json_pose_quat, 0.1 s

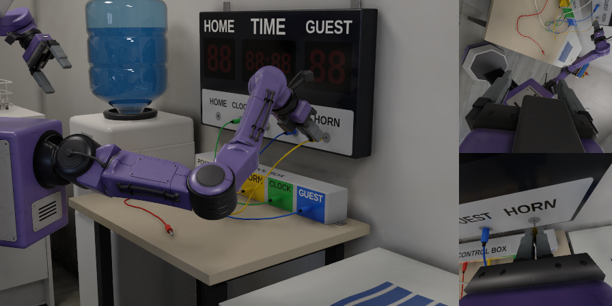R 474 -665 1023, 62 -44 -64, -57 -82 1, 11. L 464 60 1150, -22 -67 -71, -19 -69 70, 94. Camera -1030 -910 1305, 93 29 -21, 30 -95 0
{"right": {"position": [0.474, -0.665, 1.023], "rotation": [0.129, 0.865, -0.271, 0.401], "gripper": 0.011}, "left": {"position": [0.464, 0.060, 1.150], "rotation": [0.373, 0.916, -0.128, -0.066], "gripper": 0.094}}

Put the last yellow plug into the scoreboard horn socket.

{"right": {"position": [0.487, -0.675, 1.023], "rotation": [0.127, 0.864, -0.272, 0.405], "gripper": 0.000}}
